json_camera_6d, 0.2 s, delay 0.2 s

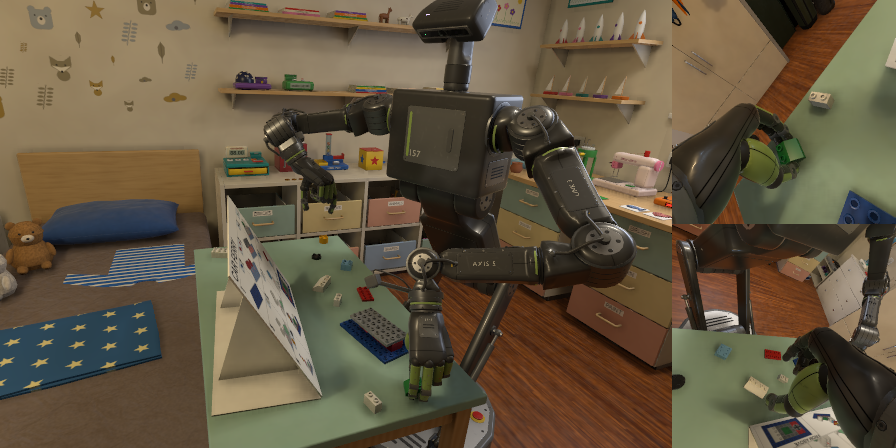R -47 -44 1077, -4 94 35, 97 12 -22, 34, tips 15 13 125, 15 81 126, 6 44 75, -10 40 66, -21 39 60. L 149 301 749, -3 93 35, 3 -35 94, 28, tips 15 -24 125, 24 -67 126, 6 -67 126, -10 -40 66, -22 -39 59. Base. Camera 553, 4 -94 -35
{"right": {"position": [-0.047, -0.044, 1.077], "rotation": [0.249, -0.330, 0.910, 0.968, 0.125, -0.219], "gripper": 0.034, "thumb": [0.015, 0.013, 0.125], "index": [0.015, 0.081, 0.126], "middle": [0.006, 0.044, 0.075], "ring": [-0.010, 0.040, 0.066], "little": [-0.021, 0.039, 0.060]}, "left": {"position": [0.149, 0.301, 0.749], "rotation": [-0.999, -0.041, 0.021, 0.034, -0.352, 0.935], "gripper": 0.028, "thumb": [0.015, -0.024, 0.125], "index": [0.024, -0.067, 0.126], "middle": [0.006, -0.067, 0.126], "ring": [-0.010, -0.040, 0.066], "little": [-0.022, -0.039, 0.059]}, "base": [0.000, 0.000, 0.000]}

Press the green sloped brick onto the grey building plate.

{"right": {"position": [-0.047, -0.045, 1.077], "rotation": [0.249, -0.331, 0.910, 0.968, 0.125, -0.219], "gripper": 0.034, "thumb": [0.015, 0.013, 0.125], "index": [0.015, 0.081, 0.126], "middle": [0.006, 0.044, 0.074], "ring": [-0.010, 0.040, 0.065], "little": [-0.021, 0.039, 0.059]}, "left": {"position": [0.148, 0.297, 0.748], "rotation": [-0.999, -0.040, 0.021, 0.034, -0.352, 0.935], "gripper": 0.011, "thumb": [0.018, -0.055, 0.113], "index": [0.021, -0.051, 0.120], "middle": [0.006, -0.052, 0.119], "ring": [-0.010, -0.040, 0.061], "little": [-0.020, -0.040, 0.055]}, "base": [0.000, 0.000, 0.000]}
